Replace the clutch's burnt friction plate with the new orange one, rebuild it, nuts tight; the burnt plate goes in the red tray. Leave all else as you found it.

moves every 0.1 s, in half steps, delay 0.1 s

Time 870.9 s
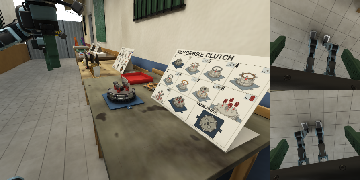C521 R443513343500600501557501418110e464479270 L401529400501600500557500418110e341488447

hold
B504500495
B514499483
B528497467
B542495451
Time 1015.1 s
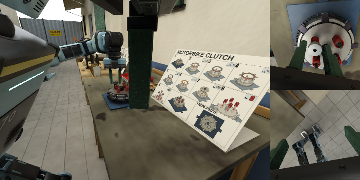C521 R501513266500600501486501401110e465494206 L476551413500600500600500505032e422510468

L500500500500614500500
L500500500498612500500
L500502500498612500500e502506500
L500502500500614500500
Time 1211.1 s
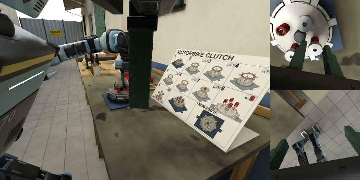C521 R501513266501600501486501401110e465494206 L492552407500600500600500496032e435505460

L500500500500434500500e500492498
L500500500500476500500
hold
L500502500500500500478
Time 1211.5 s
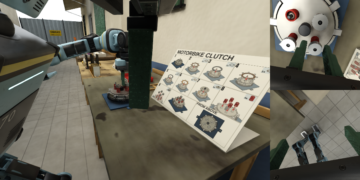C521 R501513266500600501486501401110e465494206 L492552407500600500593500536032e435503460

hold
L500500500
hold
L500500500500508500500
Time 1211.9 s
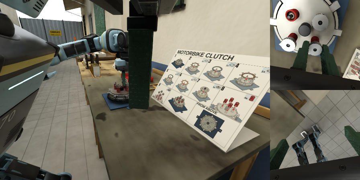C521 R501513266500600501486501401110e465494206 L492552407500600500593500536024e435504460

L500500500500548500500
L500500500500588500500
L500500500500608500500e502506500
L500500500498612500500
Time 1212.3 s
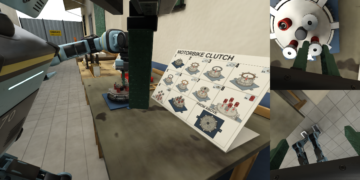C521 R501513266500600501486501401110e465494206 L492552407500600500600500493024e435505460

L500500500498614500500
L500500500498612500500e502508500
L500500500500612500500
L500500500500612500500e502506500
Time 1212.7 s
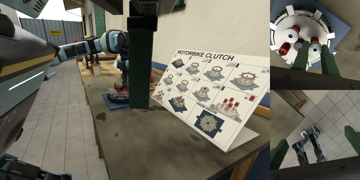C521 R501513266500600501486501401110e465494206 L492552407500600500562500421024e436507460

L500500500500614500500
L500500500498614500500e500502500
L502500500498614500500
L502500500498612500500
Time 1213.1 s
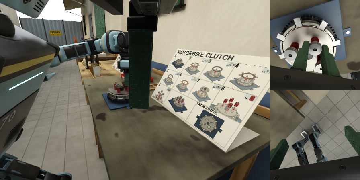C521 R501513266500600501486501401110e465494206 L492552407500600500483500402024e436508460

L502500500498612500500
L500500498498612500500e502506500
L500500498498612500500
L500500498498614500500
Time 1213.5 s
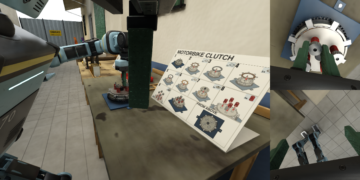C521 R501513266501600501486501401110e465494206 L492552408500600500416500446024e436510460

L500500498498614500500e504504498
L500500498498612500500
L500500498498612500500
L500500498498614500500e504504498
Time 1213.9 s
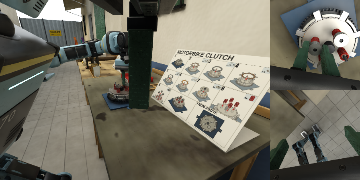C521 R501513266500600501486501401110e465494206 L492552408500600500404500527024e437511460

L500500498500614500500
L500500498500612500500
L500500498500612500500e500502500
L500500498498614502500
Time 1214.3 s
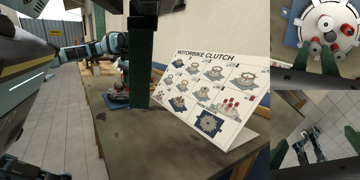C521 R501513266500600501486501401110e465494206 L492552407501600500456500590024e437513460

L500500498498612502500
L500500500500604500500
L500500500500566500500
L500500500500526500500
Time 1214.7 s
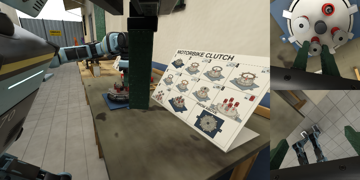C521 R501513266500600501486501401110e465493206 L492552407500600500531500595024e437514460

hold
hold
L500500500500498500510
L500500500500498500508
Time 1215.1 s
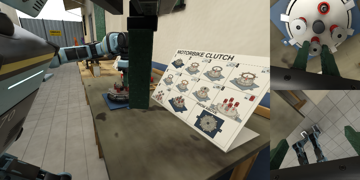C521 R501513266500600501486501401110e465493206 L492552407500600500536500593026e438514460

hold
hold
L500500500500494500500
L500500500500454500500e496490502
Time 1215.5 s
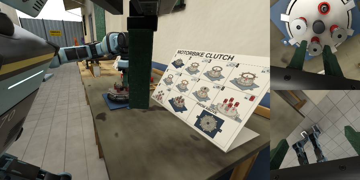C521 R501513266500600501486501401110e465493206 L492552407500600500535500594032e438514460

L500500500500412500500
L500500500500392500500
L500500500500388500500
L500500500502386500500e496490502
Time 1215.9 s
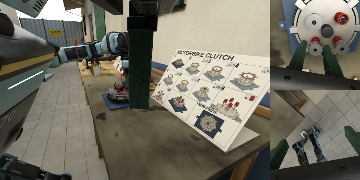C521 R501513266500600501486501401110e465493206 L492552407500600500472500596032e437513460

L500500500502388500500
L500500500500388500500
L500500500500386500500e496492502
L500500500502386500500
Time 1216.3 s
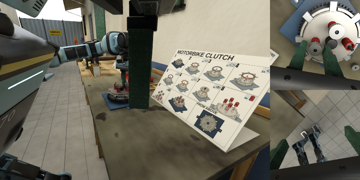C521 R501513266500600501486501401110e465493206 L492552407500600500410500544032e437512460

L498498500502388500500
L500500500500388500500
L500500500500388500500e498492502
L500500500500388500500
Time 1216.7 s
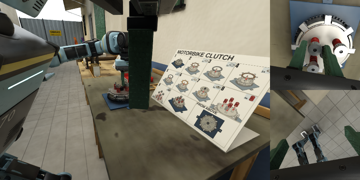C521 R501513266500600501486501401110e465493206 L492552407500600500407500462032e437511460

L500500500500388500500e498490498
L500500500500388500500
L500500500500386500500
L500500500500386500500e500492498
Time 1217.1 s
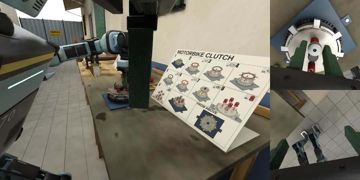C521 R501513266500600501486501401110e465493206 L492552407500600500466500406032e436509460

L500500500500396500500
L500500500500434500500
hold
L500500500500496500500
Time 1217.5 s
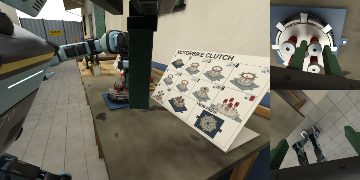C521 R501513266500600501486501401110e465493206 L492552407500600500526500403032e436508460

L500500500500500500478
hold
hold
hold
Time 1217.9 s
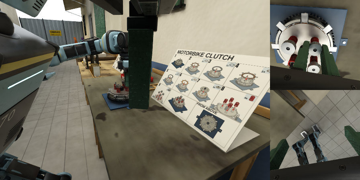C521 R501513266500600501486501401110e465493206 L492552407500600500526500404022e436508460

L500500500500508500500
L500500500500546500500e502498498
L500500500500588500500
L500500500500608500500
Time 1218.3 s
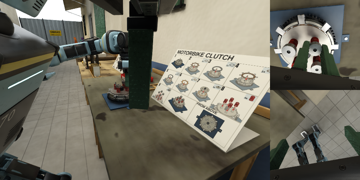C521 R501513266500600501486501401110e465493206 L492552407500600500503500400022e436508460

L500500500500612500500e502506498
L500500500500612500500
L500500500498614500500
L500500500498614502500e504504500
